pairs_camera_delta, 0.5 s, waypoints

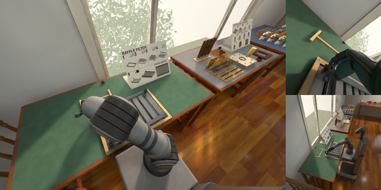R -295 100 704, -1 65 76, -27 -73 62, 19, tips 13 23 104, 20 54 105, 5 55 105. Base. Camera 652, 0 -65 -76

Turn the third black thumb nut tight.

position x=-1 y=+0 z=+1 rotation rx=+0.0 ry=+15.2 rz=+17.8 grip=-17 thumb thumb_x=+4 thumb_y=+31 thumb_z=-13 index index_x=-2 index_y=-15 index_z=-5 middle middle_x=-1 middle_y=-17 middle_z=-7 | base forward=+0 left=+0 turn_left=+0.0
